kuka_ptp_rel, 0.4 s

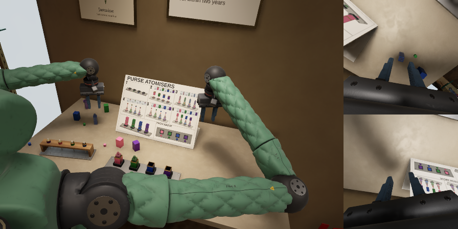R joints -24 82 46 114 92 -112 20, 529 -664 1033, 0 0 -100, 0 100 0, 40. L joints 94 15 -88 90 -85 93 -102, 770 -134 973, -2 0 -100, -6 100 0, 37. Torso joints 562. Base. Camera -342 -317 1638, 82 -17 -54, -16 -99 6

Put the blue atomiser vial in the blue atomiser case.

R: PTP_REL {A1 0.01, A2 -0.07, A3 0.04, A4 0.02, A5 -0.03, A6 -0.04, A7 -0.03}
L: PTP_REL {A1 -1.31, A2 0.26, A3 -0.99, A4 -0.72, A5 -1.75, A6 -1.18, A7 -3.02}
